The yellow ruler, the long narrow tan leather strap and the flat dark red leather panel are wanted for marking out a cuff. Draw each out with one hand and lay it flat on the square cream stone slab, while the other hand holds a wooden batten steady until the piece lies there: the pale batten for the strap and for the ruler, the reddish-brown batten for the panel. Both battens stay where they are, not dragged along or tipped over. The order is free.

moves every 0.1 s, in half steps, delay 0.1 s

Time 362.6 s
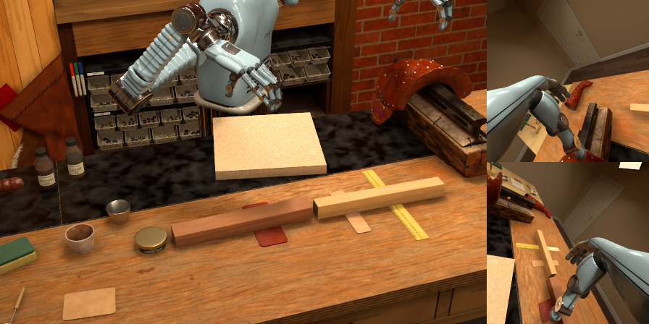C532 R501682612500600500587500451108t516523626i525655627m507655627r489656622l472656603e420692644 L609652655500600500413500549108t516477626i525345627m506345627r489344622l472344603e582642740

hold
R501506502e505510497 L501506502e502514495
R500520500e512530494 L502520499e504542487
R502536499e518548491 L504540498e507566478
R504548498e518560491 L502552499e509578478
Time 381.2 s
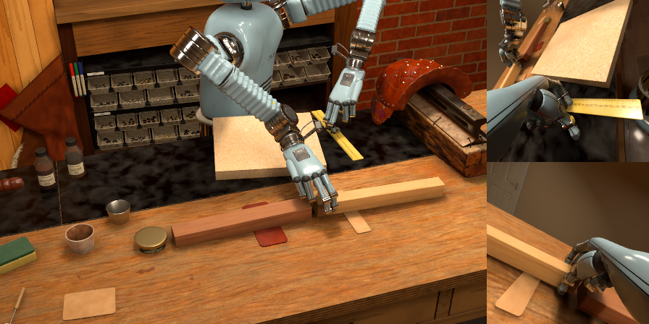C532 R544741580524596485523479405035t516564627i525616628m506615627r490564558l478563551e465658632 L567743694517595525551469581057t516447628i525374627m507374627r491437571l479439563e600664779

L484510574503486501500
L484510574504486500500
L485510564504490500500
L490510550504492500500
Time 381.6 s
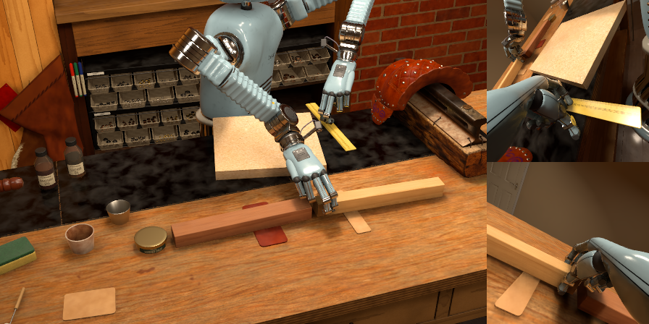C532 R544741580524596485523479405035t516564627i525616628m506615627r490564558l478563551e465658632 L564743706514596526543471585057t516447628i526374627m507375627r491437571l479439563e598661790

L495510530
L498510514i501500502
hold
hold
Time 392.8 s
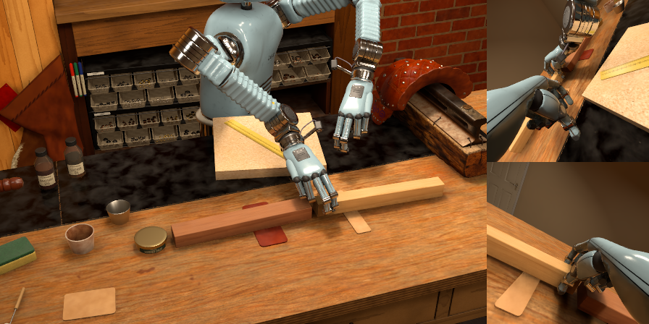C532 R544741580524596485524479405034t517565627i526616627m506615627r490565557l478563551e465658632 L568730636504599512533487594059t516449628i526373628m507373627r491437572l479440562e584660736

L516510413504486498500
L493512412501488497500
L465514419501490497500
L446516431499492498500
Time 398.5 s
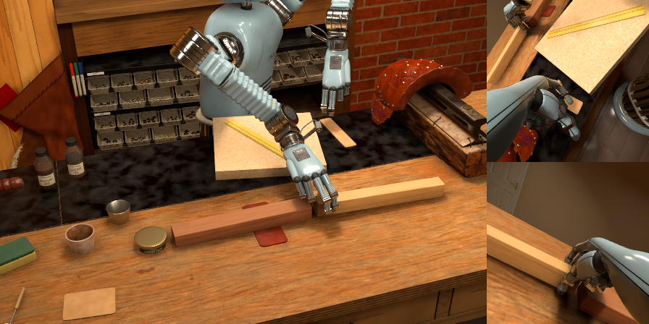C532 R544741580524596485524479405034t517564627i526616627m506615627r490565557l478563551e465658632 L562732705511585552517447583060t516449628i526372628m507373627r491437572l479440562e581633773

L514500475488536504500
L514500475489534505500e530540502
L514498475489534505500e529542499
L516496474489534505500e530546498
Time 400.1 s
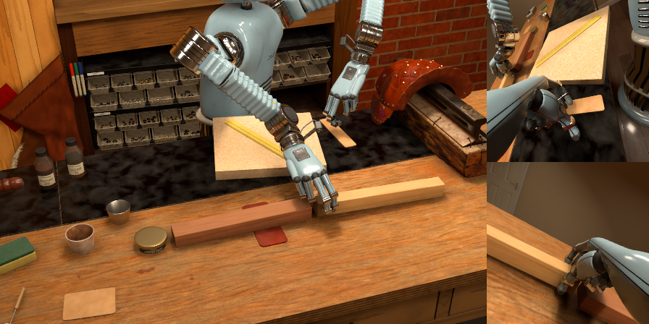C532 R544741580524596485524479405034t517564627i526616627m506615627r490565557l478563551e466658632 L570739691525593526565464567059t516449628i525373628m507373627r491437572l479440562e597658770

L501528502
L501518502
hold
L502508504i501498501
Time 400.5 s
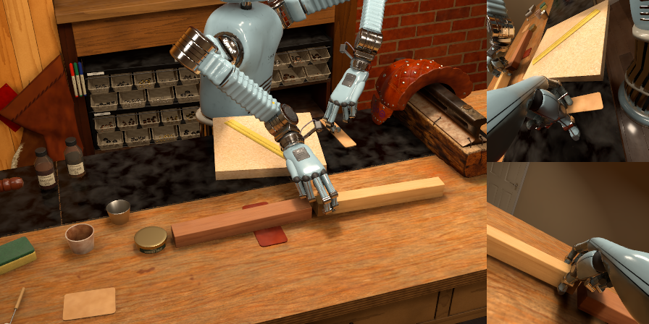C532 R543741580524596485524479405034t517564627i526616627m506615627r490565557l478563551e466658632 L570742690525594525565465567058t516449628i525375627m507374627r491437572l479440562e598660770

Li501497501m500499501
L501508506
R500498500 L496508522500500500500i500496501e498492514
L492508540500498500500m500499501
L486508557501496502500i501496501
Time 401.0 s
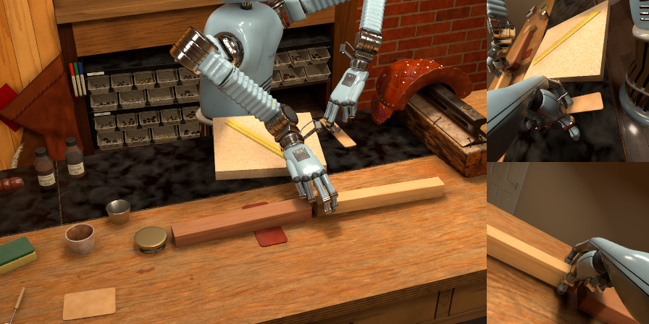C532 R544741580524596485524479405034t517565627i526616627m507615627r490565557l478563551e465658632 L569742692524594524565466568058t516449628i525374627m507373627r491437572l479440562e598659774

L485510566499496503500i501496501m500499500
L483510567499496503500
L485510566499496503500
L487510558501496502500e492494549
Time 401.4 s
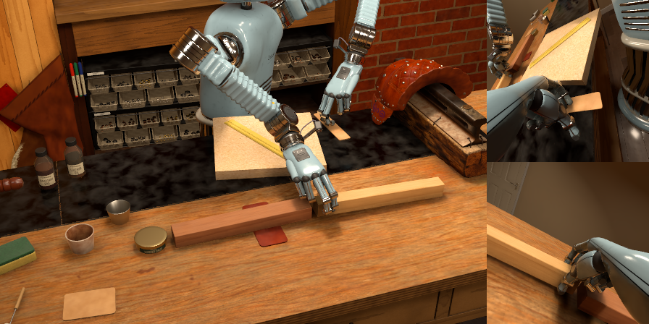C532 R544741580524596485524479405034t517564627i526616627m506615627r490565557l478563551e465658632 L566743704521595522563470572060t516449628i525372627m507372627r491437572l479440562e597658788

L488510547m500501500e492494533
L492510529503500501500i501498502e496500513
hold
hold
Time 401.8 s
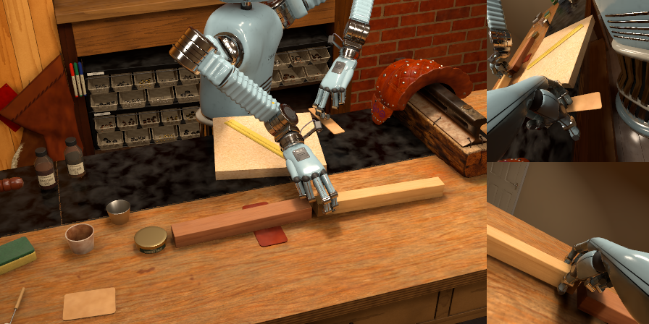C532 R543741580524596485524479405034t517564627i526616627m506615627r490565557l478563551e465658632 L564743711519596520562472574060t516449628i525372627m507373627r491437572l479440562e596657793

Li501498502
L501508506
L501492506
L499474507
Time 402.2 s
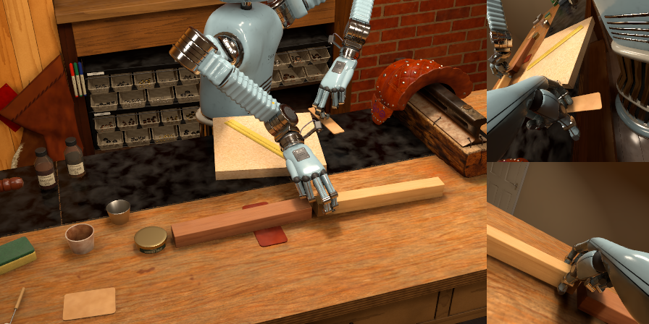C532 R543741580524596485524479405034t517564627i526616627m506615627r490565557l478563551e465658632 L564742712518596521562472573060t516449628i526372628m507373627r491437572l479440562e596657794

L497456504502502499500i500500499
L495454503496506502500i499502499
L492470506490514507500i499502499
L488488511487522514500
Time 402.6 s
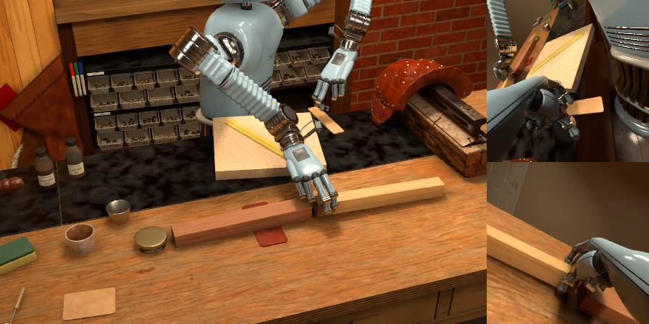C532 R544741580524596485524479405034t517564627i526616627m506615627r490565557l478563551e465658632 L563734712518597519565474571060t516449628i526372628m507373627r491437572l479440562e594657799

L486500512487526518500
L485504510487526518500
L485510510487526518500e513540503
L485514510488526520500
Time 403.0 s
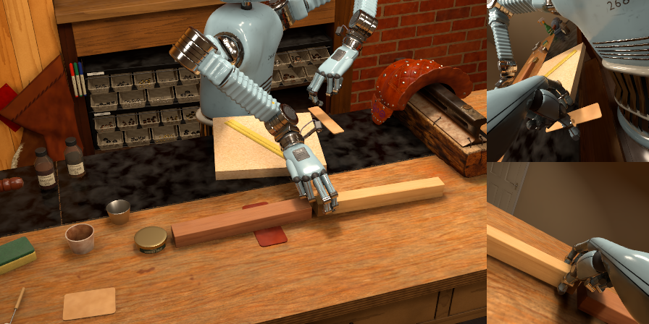C532 R544741580524596485524479405034t517564627i526616627m506615627r490565557l478563551e465658632 L559734714508599506580490559060t516449628i526372628m507373627r491437572l479440562e597666802

L485518510489526522500
L487520509489524519500
L488520508493522517500
L490518507496516513500
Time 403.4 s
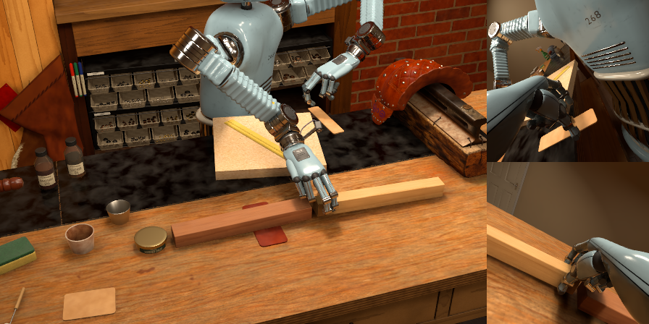C532 R544741580524596485524479405034t517564627i526616627m506615627r490565557l478563551e465658632 L556737715496600497589505545060t516449628i526372628m507373627r491437572l479440562e600674801

L495510503496508506500
Rt499504499
hold
hold
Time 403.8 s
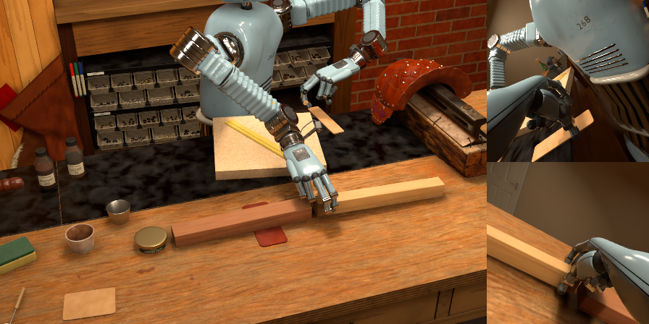C532 R544741580524596485524479405035t516564627i526616627m506615627r490565557l478563551e465658632 L555740716489599495592512537060t516449628i526372628m507373627r491437572l479440562e601679799

L498512501
L496522500
L496528500
L498526501
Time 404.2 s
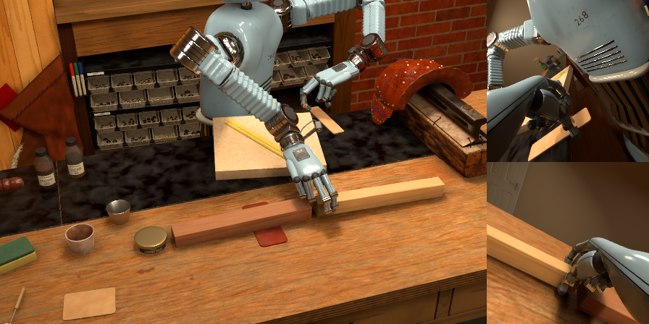C532 R544741580524596485523479405035t516564627i526616627m506615627r490565557l478563551e466658632 L554744716489599495592512537060t516449628i526372628m507373627r491437572l479440562e602681798

L501526502
L500524500500500500500
L500516500
hold
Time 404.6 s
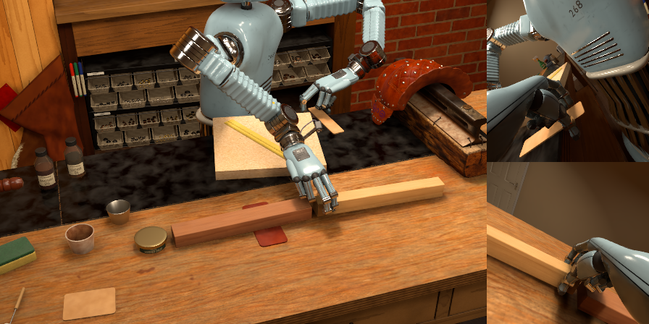C532 R544741580524596485523479405035t516564627i526616627m506615627r490565557l478563551e466658632 L554749716489599495592512538060t516449628i526372628m507373627r491437572l479440562e602684798

hold
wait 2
Lt500494500i500505500m500506500
Lt500488499i500511500m500512500
Lt500488499i500511500m500512500
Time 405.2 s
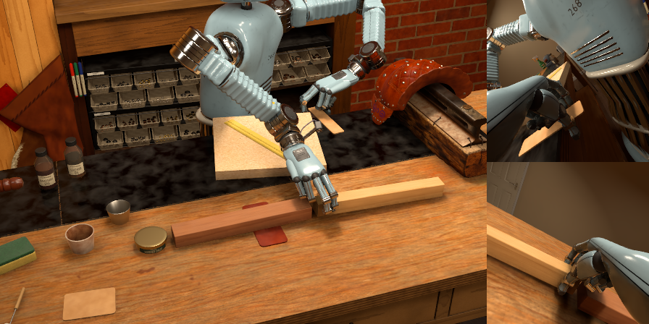C532 R544741580524596485523479405035t516564627i526616627m506615627r490565557l478563551e466658632 L554749716489599495592512538050t516444628i526377628m507378628r491437572l479440562e602684798

Lt500489499i500512500m500511500
Lt500499500i500501500m500501500
Lt500495500i500502499m500503499r500500497l501500498
Lt501489499i499504499m500506498r500501496l501500496
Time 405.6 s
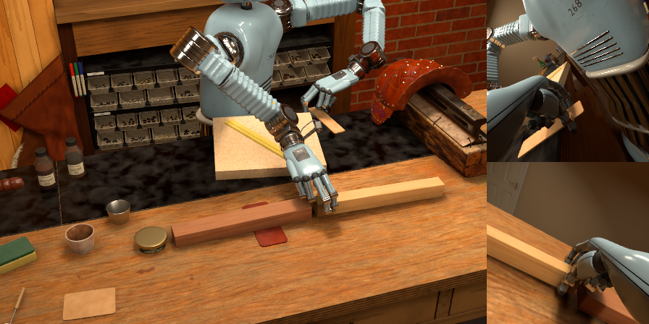C532 R544741580524596485523479405035t516564627i526616627m506615627r490565557l478563551e466658632 L554749716489599495592512538037t516438627i526384628m507384628r491437571l479440562e602684798

L498500501t501487499i499507499m500508498
Lt501487498i499509499m499510498r500500496l501500496
Lt501485497i499512498m499514497r500500496l501500497
Lt500487498i499511499m499513498l501500497
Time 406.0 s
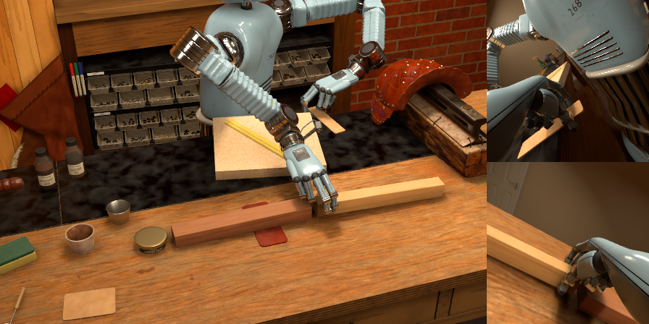C532 R544741580524596485523479405035t516564627i526616627m506615627r490565557l478563551e466658632 L554749716489599495592512538034t516435627i525384627m506385627r491438566l480440557e602684798

Lt500489498i499510499m500511498r499500496l500500497
Lt500486497i499511498m500512497r499500496l500500497
Lt501485497i499511498m500513497l500500497
Rt501505500 Lr500499497l500499497e500520504
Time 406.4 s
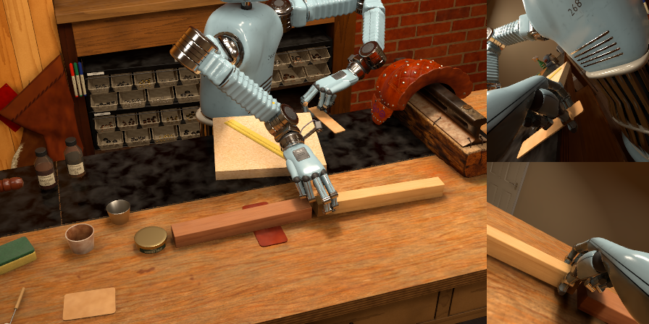C532 R544741580524596485523479405035t516564627i526616627m506615627r490565557l478563551e466658632 L554749716489599495592512538034t516435627i525385628m507385628r491438562l479439553e602684798

Le499544512
Lr500499498l500499498e498552514
Lt501485498m500512497r499499498l500499499e497550513
Le496554509
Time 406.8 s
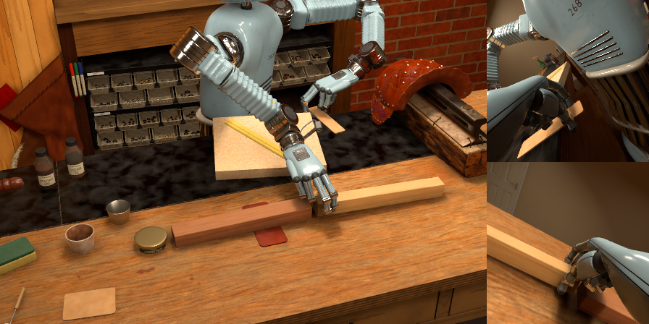C532 R544741580524596485523479405034t517564627i526616627m506615627r490565557l478563551e465658632 L554749716489599495592512538033t516435627i526385628m507385628r491438559l478438551e602694800

Le494556505
L498488501r499498499e493548504
L496466497e497518499
L487446489500498500500
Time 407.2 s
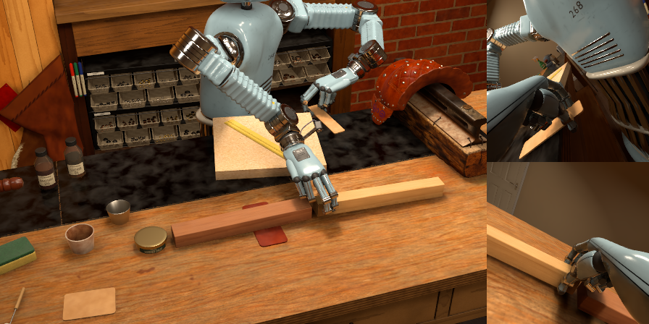C532 R544741580524596485524479405034t517564627i526616627m506615627r490565557l478563551e465658632 L554747716489599495592512538033t516435627i526385628m507385628r490437558l478437551e601703802

L473438478500496500500
L459444465500494500500
L448460455500492500500
L439476448498490501500e510484445
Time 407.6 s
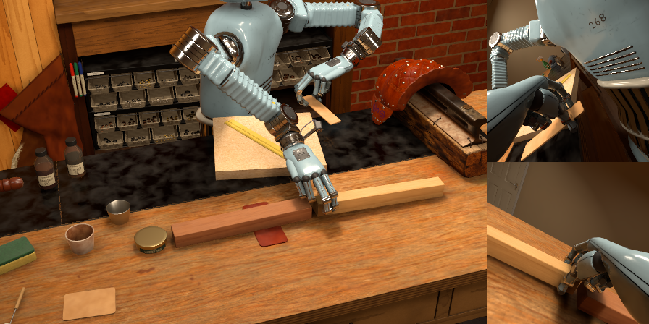C532 R544741580524596485523479405034t517564627i526616627m506615627r490565557l478563551e466658632 L546734708490599495590511542033t516435627i526385627m508385628r490436558l478437551e603698794

L436490445498490501500e509488439
L436498445498490501500e506490432
L434500446498490501500e503486431
L434500446498490501500e499478428
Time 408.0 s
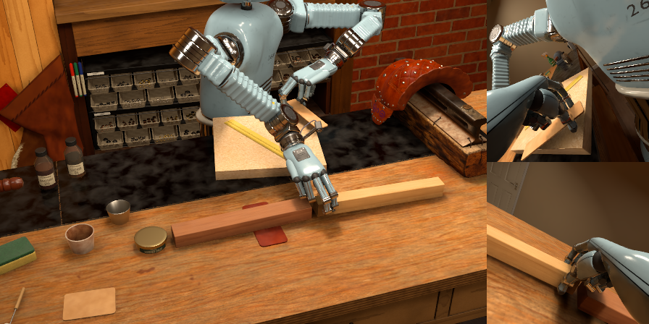C532 R544741580524596485523479405034t517564627i526616627m506615627r490565557l478563551e465658632 L532733696490599495587511548033t516435627i526385627m508385628r490436558l478437551e604695779

L432498447499488498500e495472424
L432498447499488498500e487464419
L432496447499490498500e481456415
L434496446499490498500e473450413
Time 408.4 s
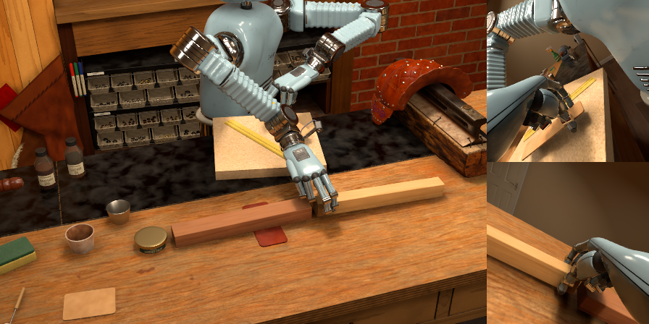C532 R544741580524596485524479405034t517564627i526616627m506615627r490565557l478563551e466658632 L517732684492600495583509555033t516435627i526385627m508385628r490436558l478437551e602687761

L433494449499488498500e469450417
L433494449501488497500e459452415
L433494449500490496500e450452416
L432496447498490496500e444450421
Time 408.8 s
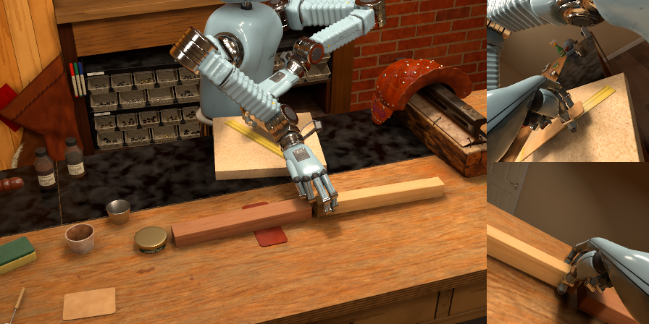C532 R544741580524596485523479405034t517564627i526616627m506615627r490565557l478563551e465658632 L503731672495600497579506561033t516435627i526385627m508385628r490436558l478437551e593676742

L432500447498490496500e441466425
L436506450496490493500
L440520452493490490500
L452526464491490491500
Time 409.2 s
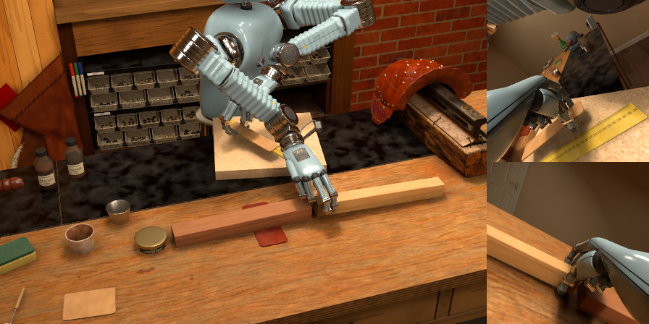C532 R544741580524596485523479405034t517564627i526616627m506615627r490565557l478563551e465658632 L489733661500600495575503567033t516435627i526385627m508385628r490436558l478437551e580672726

L476524483
L495518496
L504516500t502485498m499513497
L502512499
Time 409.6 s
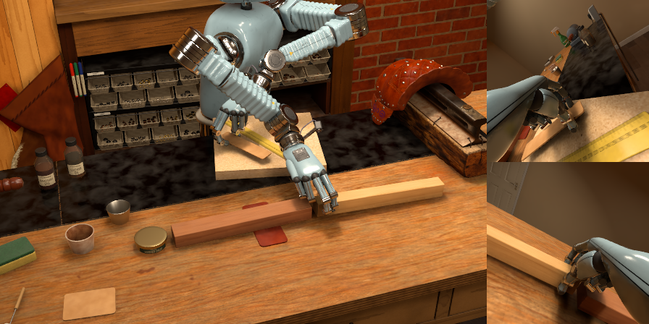C532 R544741580524596485523479405034t517564627i526616627m506615627r490565557l478563551e465658632 L485737659502600493573503568033t516435627i526385627m508385628r490436558l478437551e578677722

L500506500
hold
hold
Lt501487498i499509499m499510497
Lt501491498i500506499m499508498
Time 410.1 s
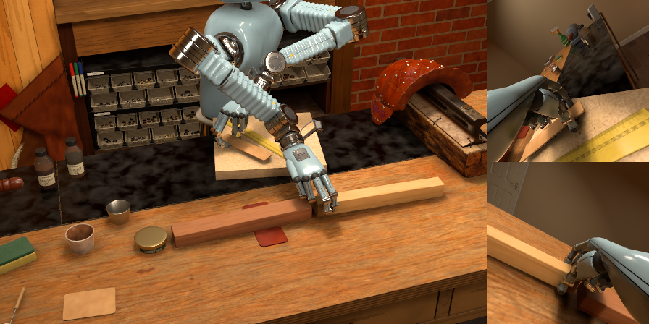C532 R544741580524596485524479405034t517564627i526616627m506615627r490565557l478563551e465658632 L486738659502600493573504568033t516435627i526385627m507386628r490436558l478437551e578678722

Lt500497500i500503500m500503500
Lt500501500i500499500m501499500
Lt500502500i500497500m501497500
Lt500504500i500495500m500495500
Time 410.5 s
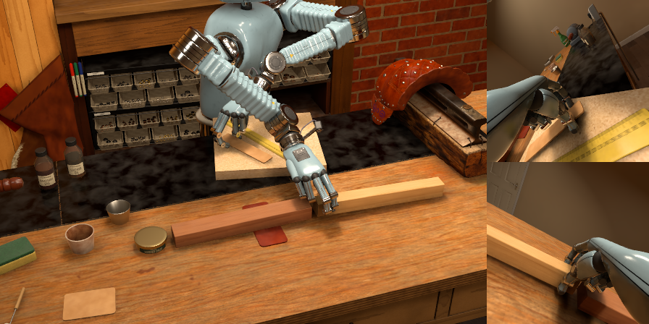C532 R544741580524596485524479405034t517564627i526616627m506615627r490565557l478563551e465658632 L486738659502600493573504568037t516438627i526384627m508384628r490436558l478437551e578678722

Lt500510500i500490500m499491499r500502504l500500503
Li500490500m499493500r500501509l501502507
Lt500508500i500491499m500498499r500501506l502503507
Lt500505500i499500500r500500504l502501506
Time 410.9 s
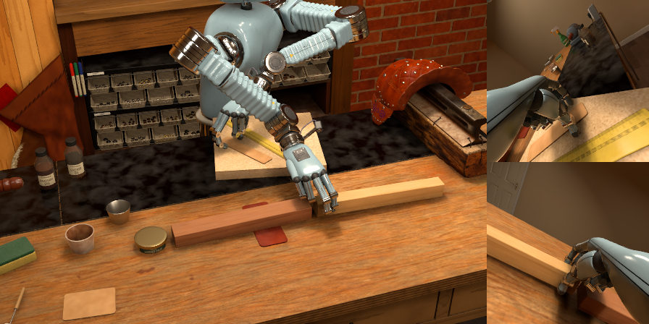C532 R544741580524596485524479405034t517564627i526616627m506615627r490565557l478563551e465658632 L486738659502600493573504568054t516445628i526373627m507376628r490437565l478439557e578678722

Li500505500r500500503l501499503
Lt500502500l501499503
Lt500501500r500500503
Lt500499500r500500503l501500502
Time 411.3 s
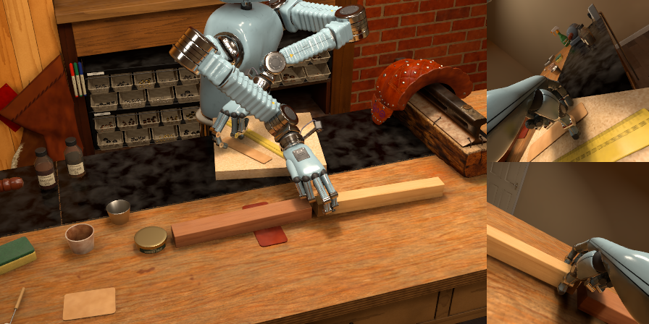C532 R544741580524596485524479405034t517564627i526616627m506615627r490565557l478563551e465658632 L486738659502600493573503568053t516447628i526378627m507378627r490437568l479439561e578678722

L501498502l501500502
L501486502t500498500r500500503
L504470503
L513458504t500498500
L524454508t500498500
